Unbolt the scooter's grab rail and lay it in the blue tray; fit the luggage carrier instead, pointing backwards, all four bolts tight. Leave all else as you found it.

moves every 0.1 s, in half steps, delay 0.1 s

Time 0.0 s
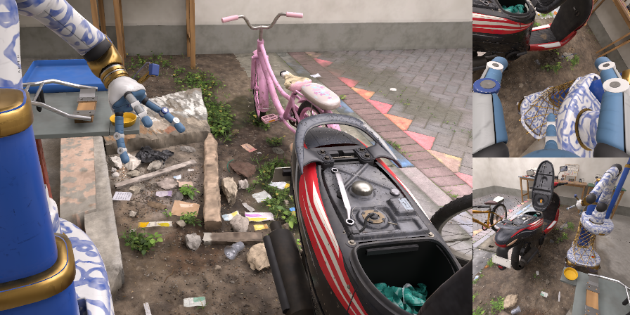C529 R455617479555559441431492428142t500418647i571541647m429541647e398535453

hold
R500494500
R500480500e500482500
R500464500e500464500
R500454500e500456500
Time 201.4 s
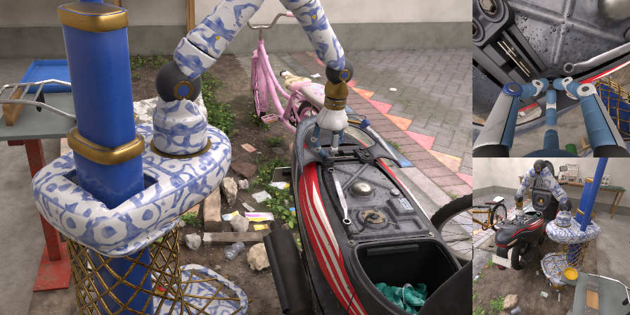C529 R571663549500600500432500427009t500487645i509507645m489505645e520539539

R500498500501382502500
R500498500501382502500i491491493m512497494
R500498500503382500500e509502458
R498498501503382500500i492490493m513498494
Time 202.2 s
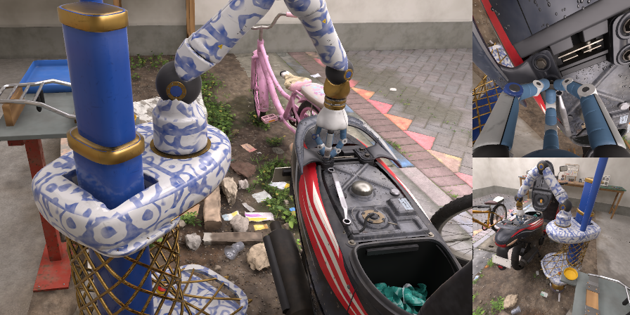C529 R571663549500600500586500450008t500488645i509507645m490505645e524541523

R498498501502382499500
R500498500502380499500
R500498500501382502500e513516457
R498500501501382502500
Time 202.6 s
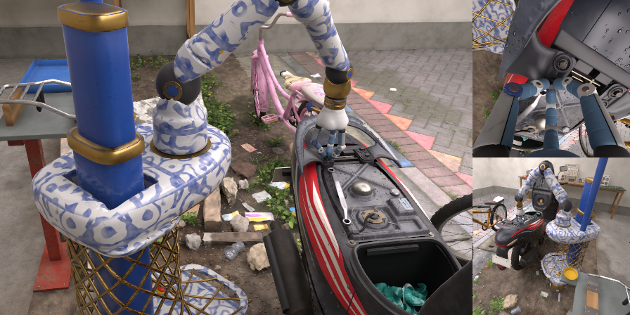C529 R571663549500600500593500536008t500488645i510506645m490505645e526543515

R500500500500382500500
R500500500500380500500e510522460
R500498500500380500500
R500498500500382500500
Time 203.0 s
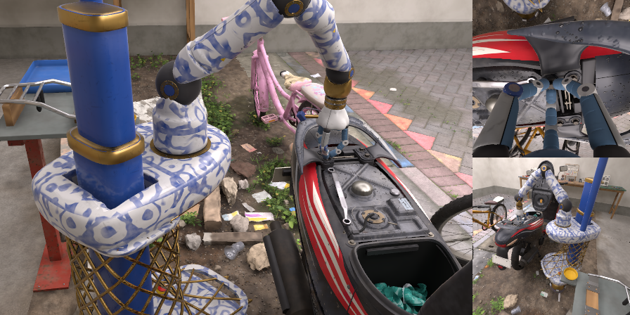C529 R571663549500600500530500595008t500488645i510506645m490505645e528547506

R498500501500382500500e510526460
R500498500502380499500i490490493m511498495
R500496500503380500500
R498492501500382500500e508528464
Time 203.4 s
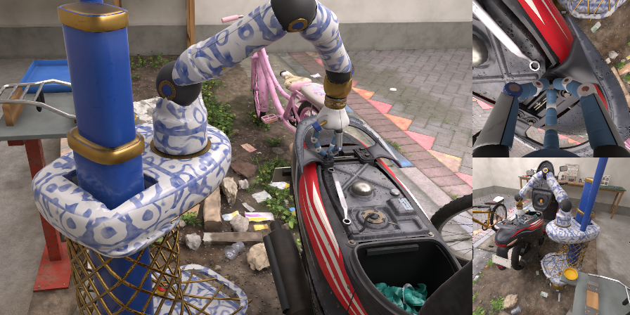C529 R571662550500600500444500583008t500488645i511505645m491506645e530553498

R500492500500382500500
R500488500500382500500
R500486500500380500500t500508496m509496496
R500482500500410500500e500518476
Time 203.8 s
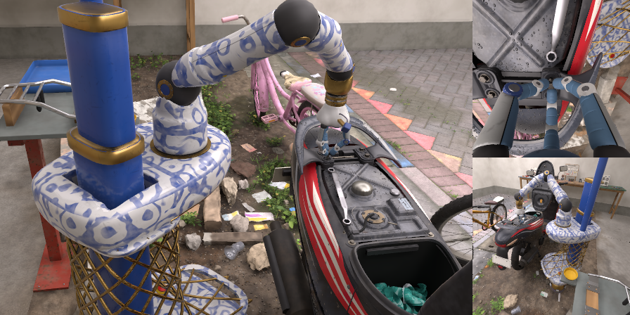C529 R571660550500600500400500500008t500487645i511505645m492506645e531558491

R500482500500462500500
R500486500
R500492500
hold
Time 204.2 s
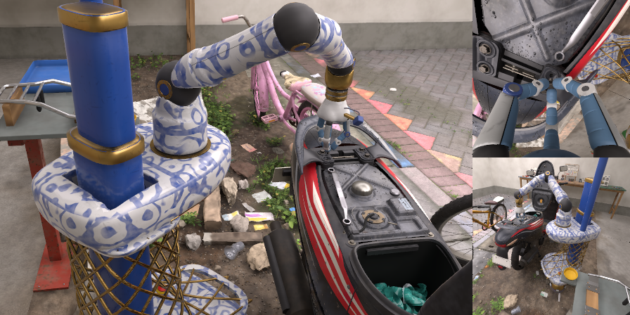C529 R571657550500600500400500491008t500487645i511505645m492506645e530558490

hold
R498498501
R498488504500506500500
R496474511502512499500i489491493m508495495
R491458521505514493500
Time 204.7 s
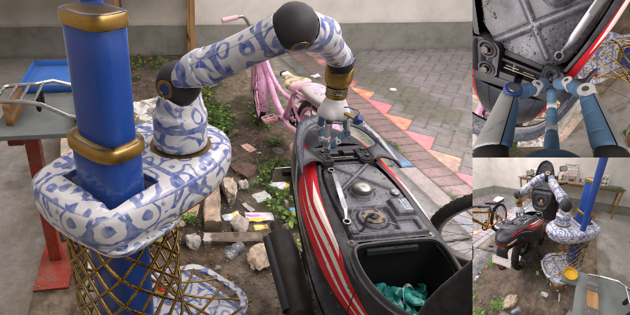C529 R571655550500600500400500494008t500487645i511505645m492506645e529556490

R485446534507514486500
R476440552511514480500
R471444570516516476500e457442524
R461458584519516476500e462446533
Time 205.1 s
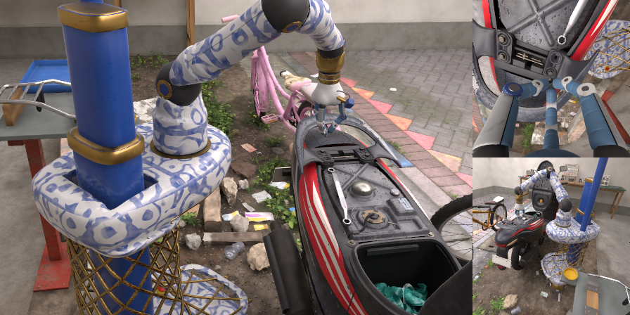C529 R567644560513599506401512505008t500487645i511505645m491506645e521545494

R452470597523516478500e464448547
R446482602527514482500e465452557
R442488604529514485500e464456565
R435492599531514489500e461458571
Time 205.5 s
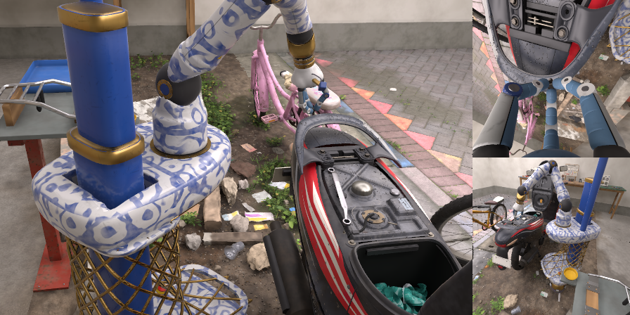C529 R557638581530593520405526520008t500487645i511505645m491506645e513534507

R431492594532514494500e458462571
R423494591530514504500t501509496m507495496
R417496585523512512500
R412496579519512516500
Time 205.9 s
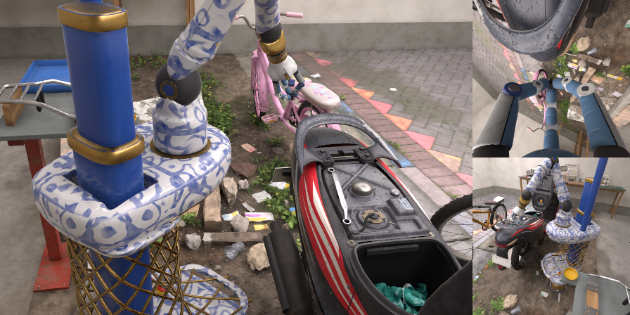C529 R541636601534587535409521535008t500487645i511505645m491505645e506528521

R407496573516512518500e500500543
R402498567516512521500
R401500560513512521500
R394500555511512522500
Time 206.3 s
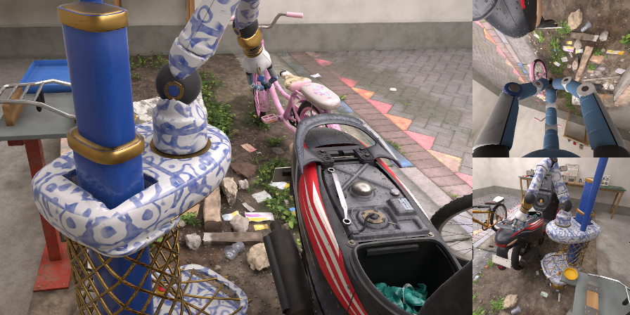C529 R518636619526587543412503546008t500487646i510505645m491505645e504527531

R392500549510512523500e496504541
R391500542510514523500e494504539
R390502535510514523500t501510495i489492493m507496496e490504540
R385502529507512523500
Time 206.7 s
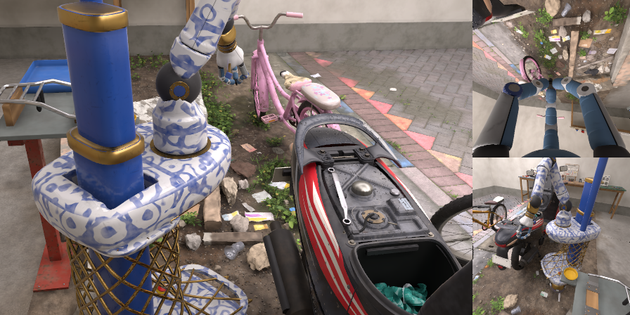C529 R494636628516587547418485555008t500487645i510505645m491505645e502528540

R384504521505512524500
R384504516503512524500
R383504509498512525500e492512546
R382506501490512525500e502520554
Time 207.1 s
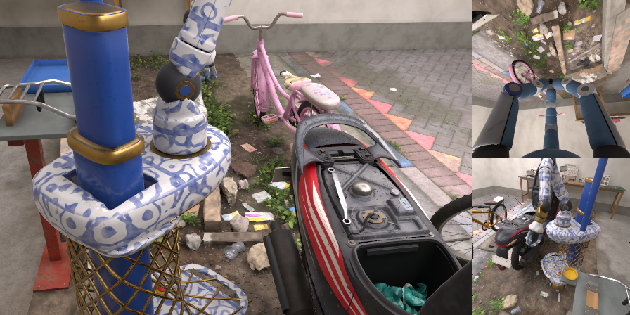C529 R471637632507587548426472561008t500487645i510505645m491505645e498529550

R384506497481512521500e501528562
R382508492475514519500e495534573
R383510485471514515500e486538578
R385512480469514511500
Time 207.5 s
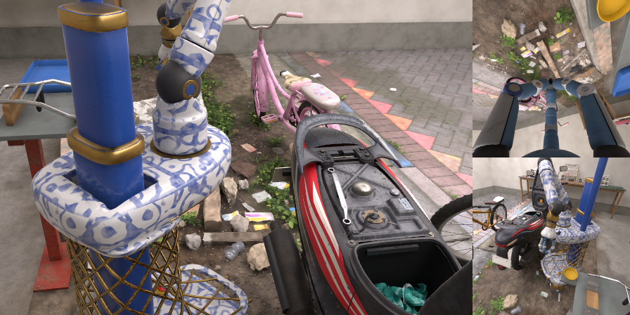C529 R445639630498594535438472573008t500487645i510505645m491505645e496536566

R385514480467514508500
R392520485466514503500
R401528493467514499500
R413538501475514495500e431562576
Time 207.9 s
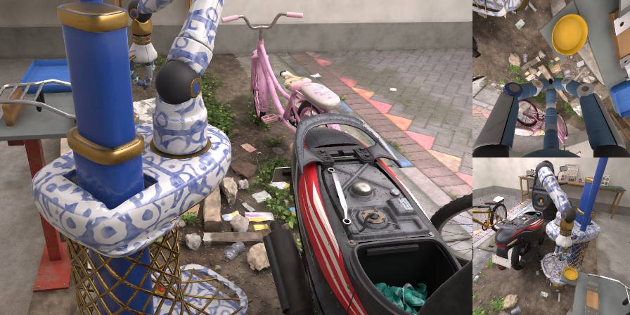C529 R421643626497599511447489584008t500487645i510505645m491505645e484547584

R427546508483514496500e433560563
R445546513492514497500t501510495i489491493m506496497e444548543
R462542514499512498500
R475532511501508502500
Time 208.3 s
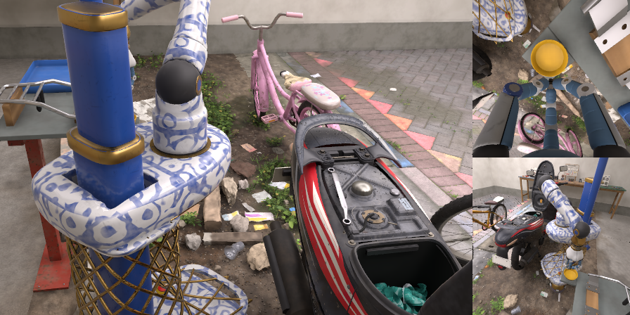C529 R407652628501600499457501590008t500487645i510505645m490505645e471558595

R485518507
R493508504
hold
hold
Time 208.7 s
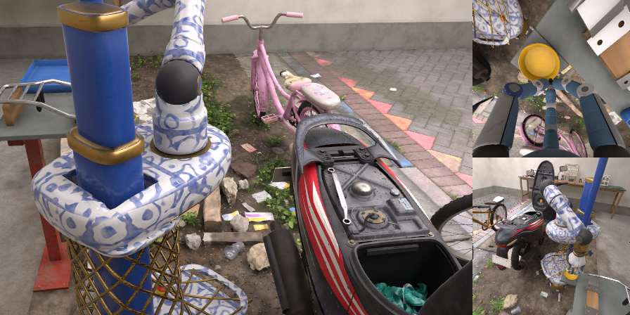C529 R403656629500600500459500591008t500487645i510505645m490505646e469560596

hold
hold
Rt501510494i490490493m507497496
hold
hold
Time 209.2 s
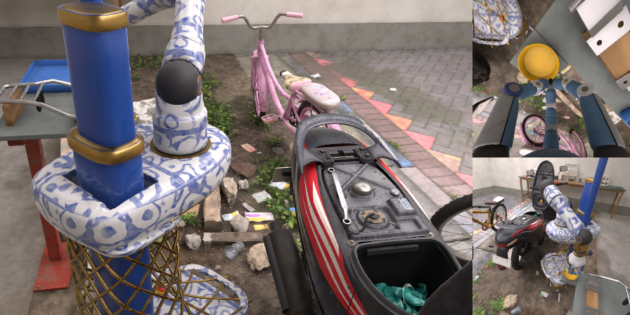C529 R404656629500600500459500591008t500487645i510505645m490505645e469560596

R500510497
R503524495
R505538490
R504544489
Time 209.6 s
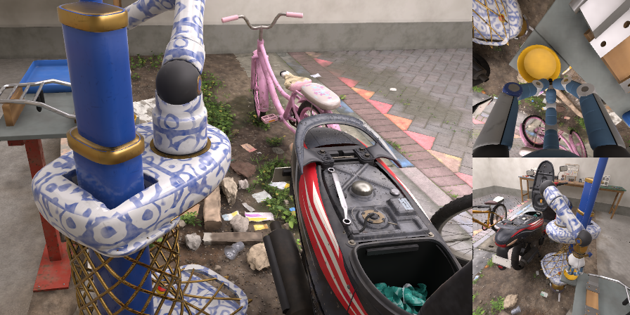C529 R404661628500600500459500591008t500488645i510505645m490505645e469561597

R504540489
R505528493
R503514497
hold
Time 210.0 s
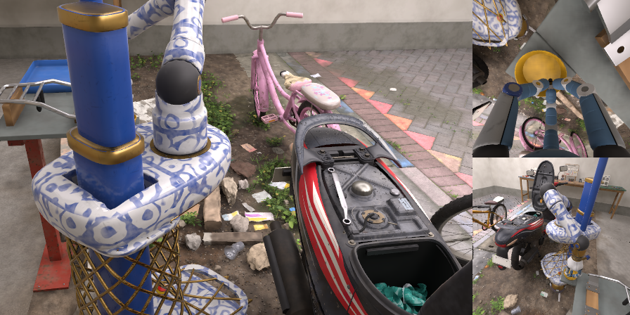C529 R405667627500600500459500591008t500488645i510505645m490505645e468563598

hold
hold
R500502500t501507497i493492495m505498498
R500504500t501506498i495493496m503499499
R500506500t501505498i496493497m502500499
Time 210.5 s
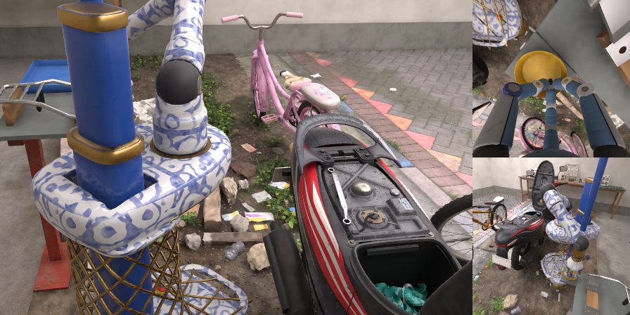C529 R405668627500600500459500591008t500487645i510505645m490506646e468564598

R502506499t500503499i497495498m501500500
R500506500t500502499i498497499m500501500
R500508500i497498498e501510504
R500508500m501500499e501510504
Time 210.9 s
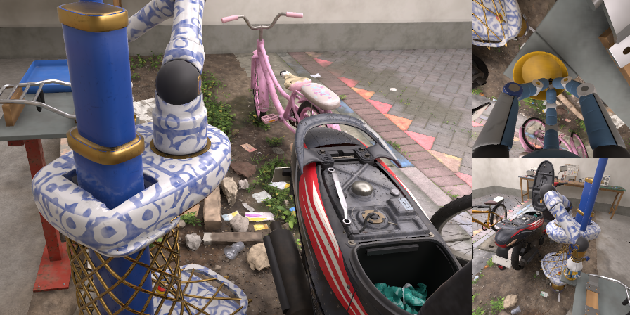C529 R405669627500600500459500591010t500487645i511505646m489507646e468565599

R500500500m501499499
R500498500
Ri497498499
hold
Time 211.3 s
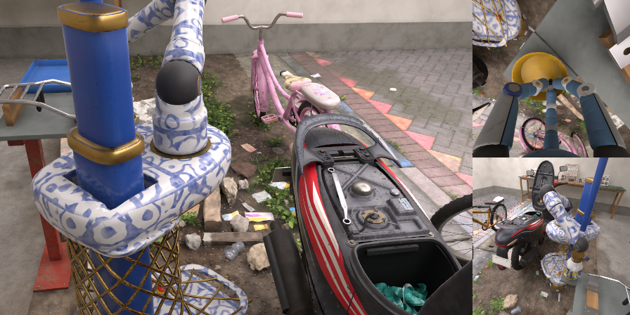C529 R405669627500600500459500591010t500487645i511505646m489507646e468565599

hold
hold
Ri498499499
Rt500501500i499499500m501499500
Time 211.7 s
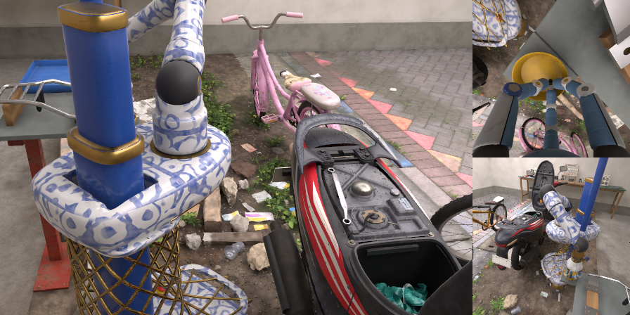C529 R405669627500600500459500591010t500487645i510505646m489507646e468565599

Rt500499500i501500500m499500500
Ri501500500m499501500
Rt500498500i502501500m498501500
Rt500498500i502501500m498502500
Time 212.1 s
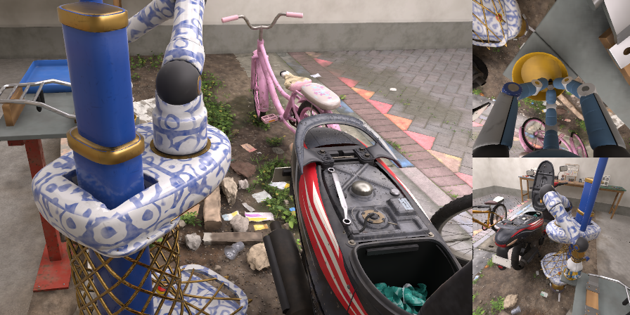C529 R405669627500600500459500591012t500485646i512506646m488507646e468565599

Rt500498500
Ri503502500m498501500
Rt500498500i503502500m498501500
Rt500498501
hold
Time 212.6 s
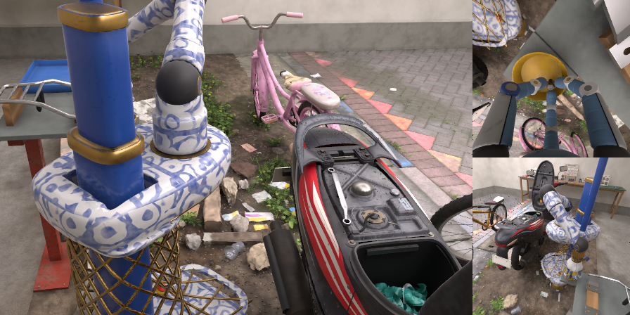C529 R405669627500600500459500591019t500483646i515508646m485509646e468565599

hold
R500494500
R500490500
R502484499
R502478499
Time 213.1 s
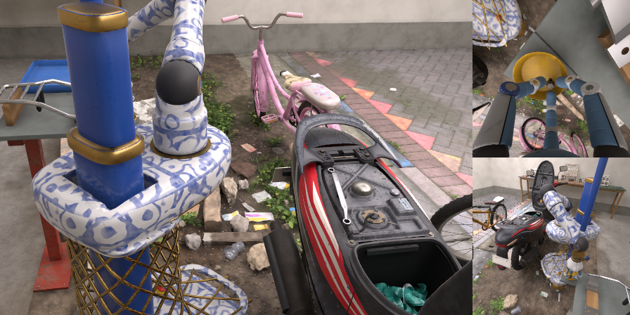C529 R405668627500600500459500591020t500482647i516509646m485509646e469564598

R500474500
R500472500499504498500
R502470499499520498500
R504468499500540500500t500498500i502501501m498501501
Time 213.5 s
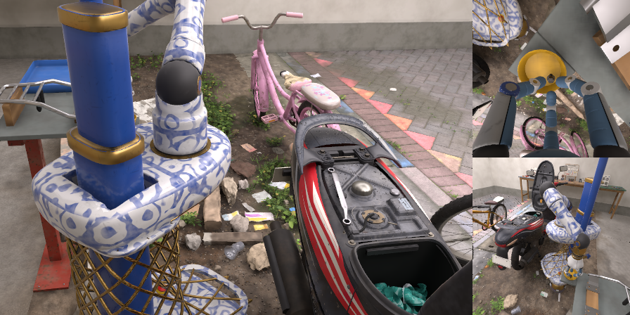C529 R405662627500600500461500592020t500482647i516509646m485509646e469560596

R511456498507550505500
R520440496514554507500t500499500
R539434496520554511500m499500500
R560440499524556516500e540414415
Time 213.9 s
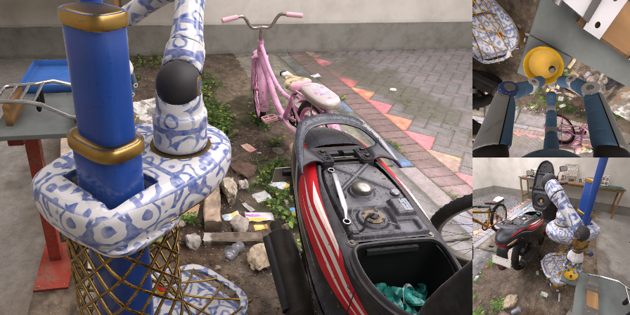C529 R410650626496599510504490599024t500480647i517509647m483510647e472546585

R582452503526558517500e537418405
R597468506527560519500e521424399
R609482509526560517500e504436404
R617488513526562517500e488450413
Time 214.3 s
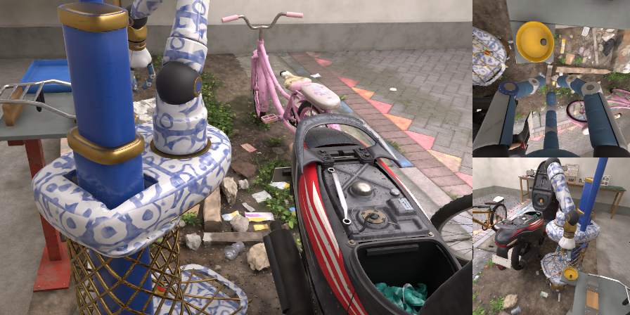C529 R427643628492595530543476587024t500480647i517509647m483510647e477529564

R614492515523562517500
R615492517520562517500
R617492513514564517500
R614492507509564519500
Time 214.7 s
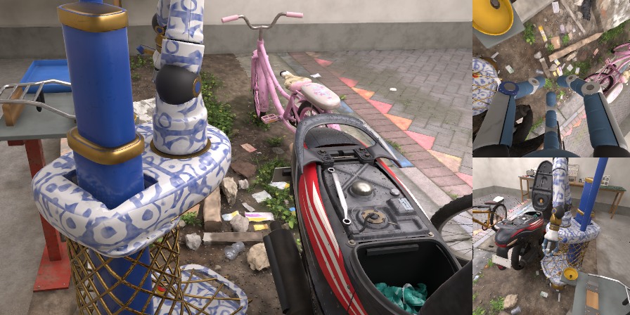C529 R452641631498588548580473554024t500480647i517509647m483510647e473523552

R616492503506564519500
R616494497503564519500
R614494491503564519500
R614494486503566519500
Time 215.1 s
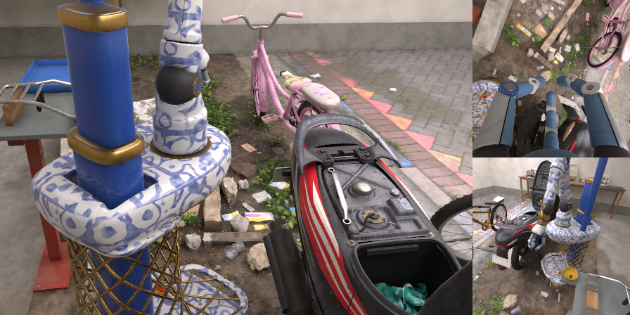C529 R481639631509586549599488503024t500480647i517509647m483510647e475522549

R615496477503566519500
R611496470506564519500
R608496462507564518500
R605498456507564518500
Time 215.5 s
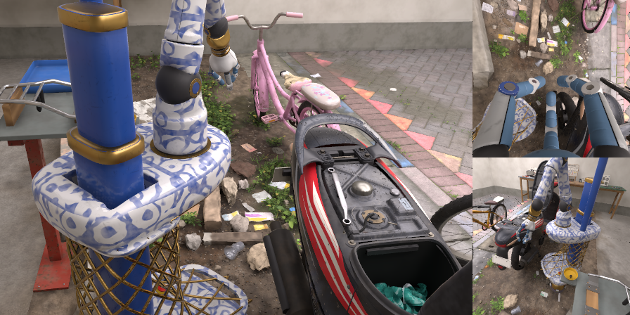C529 R503639625518587546592502460024t500480647i517509647m483510647e479522546

R606500451510564518500
R606500445510564518500
R598498442509562516500
R598498436507564518500
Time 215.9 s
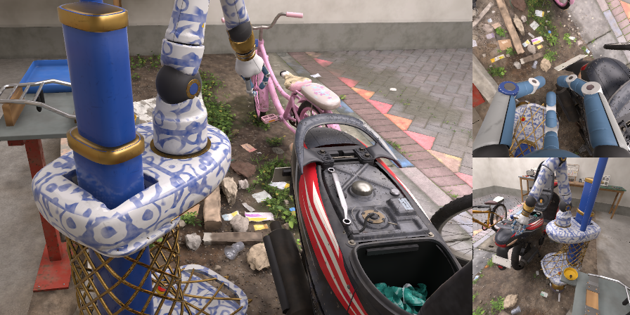C529 R525639614527587542562518423024t500480647i517509647m483510647e484522542

R593500430500564521500
R590500424494562526500e540506479
R584502420492562528500e538508483
R577506415491562529500
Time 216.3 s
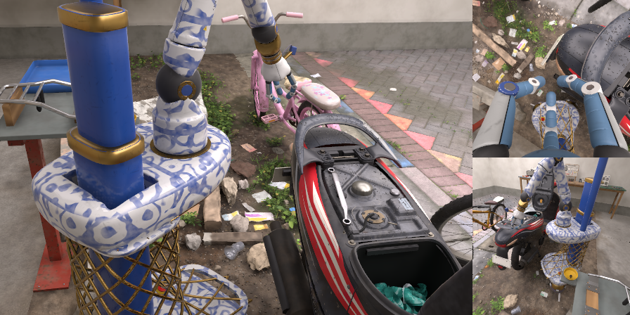C529 R545640598528592528516524404024t500480647i517509647m483510647e493524538

R573508410489562530500
R566510408488560529500
R557516411485560529500
R550526417485558529500
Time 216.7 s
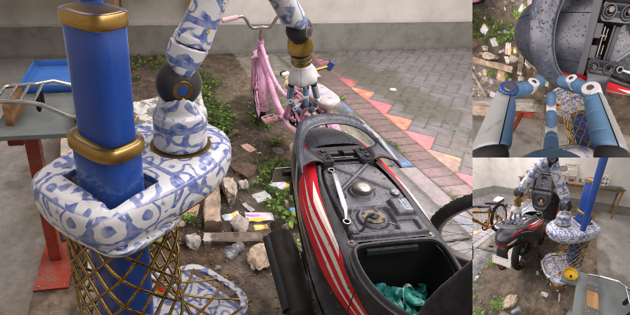C529 R560642578515598510467515407024t500480647i517509647m483510647e503527536

R541536428488556523500
R531544441493552517500
R520544456495552510500
R514540470497546503500e520518523
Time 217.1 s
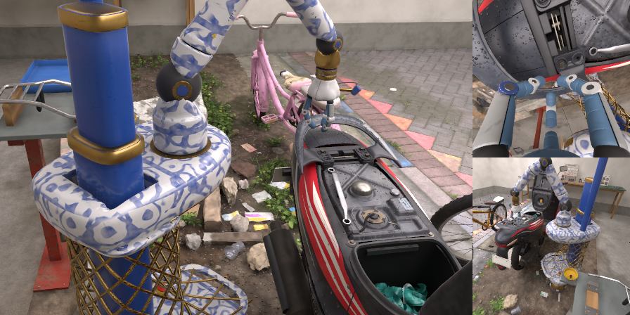C529 R568650563500600501430501428024t500480647i517509647m483510647e514534537

R507530481499528498500e508512525
R505520488e505508515
R502510493
hold
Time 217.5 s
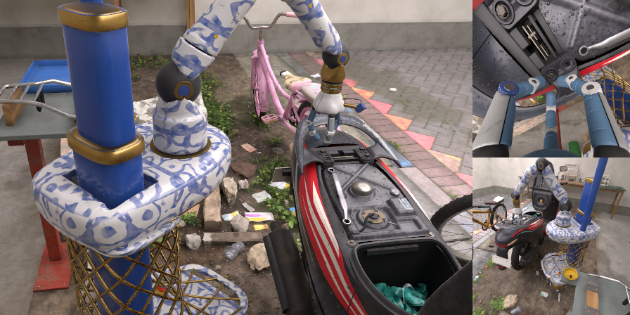C529 R569656559500600500419500442024t500480647i517509647m483510647e516536541

hold
hold
hold
hold
R500510500
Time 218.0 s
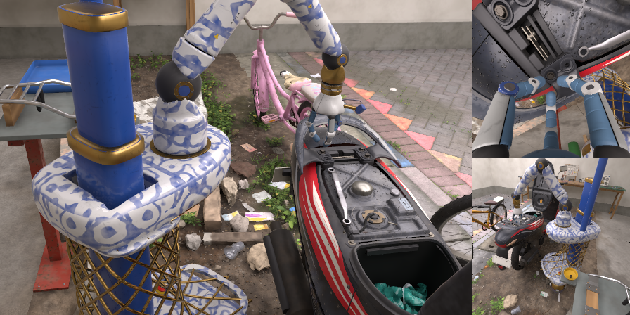C529 R569656559500600500419500441024t500480647i517509647m483510647e515536541

R501520502
R501524502e512512516
R501522502e509512519
R500514503
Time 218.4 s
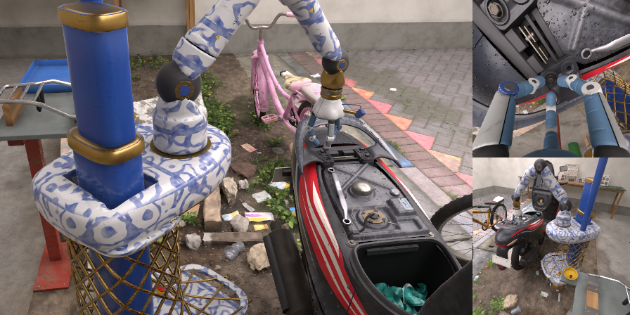C529 R569661559500600500419500441024t500480647i517509647m483510647e518538543

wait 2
R500500500
hold
R500502500
R500506500
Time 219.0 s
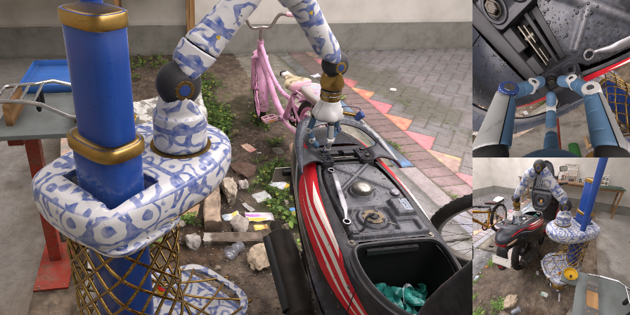C529 R570662559500600500419500441024t500480647i517509647m483510647e518539544

R500508500e501506513
R500508500e499506517
R500508500
R500508500
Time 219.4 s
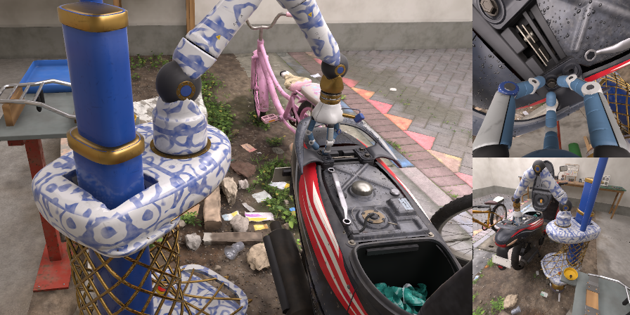C529 R569664559500600500419500441024t500480647i517509647m483510647e518540546

R500506500
R500504500
R500498500
R500498500i500501500
Rm500501500
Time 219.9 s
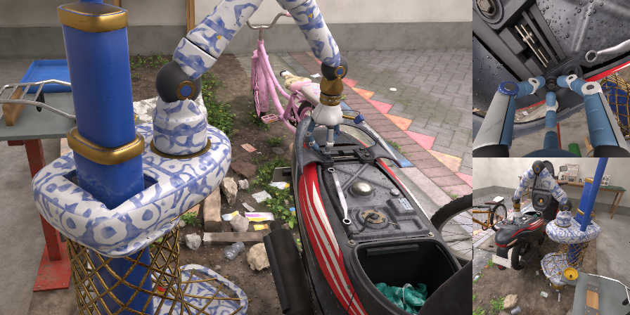C529 R570664560500600500419500441024t500480647i517509647m483509646e518540546

hold
R500500500
hold
Rt500505500i495497500m504498500
hold
Rt500505500i495497500m504498500
Rt500505500i495497500m504497500
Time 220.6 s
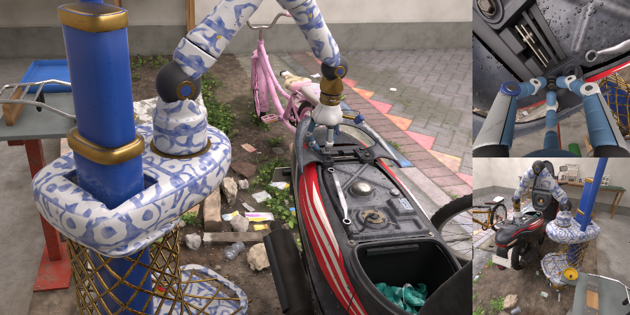C529 R570664559500600500419500441016t500484647i514508647m486508647e518540546

R500500500m504497500
Rt500502499i496497498m503498499
Rt500505497i491495495m507496496
Rt500507496i489493493m510495494
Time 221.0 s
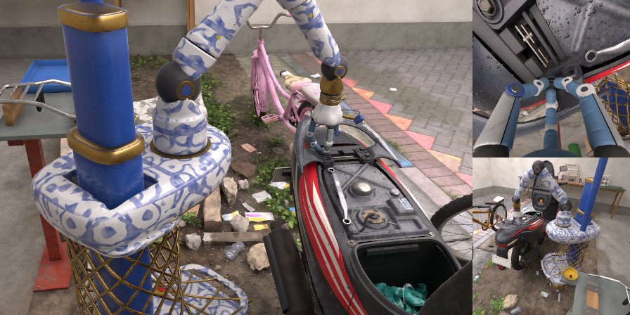C529 R569664559500600500419500441009t500488646i511506647m489506646e518540546

Rt500507496
Rt500505498i491495495m507496496
Rt500505498
hold
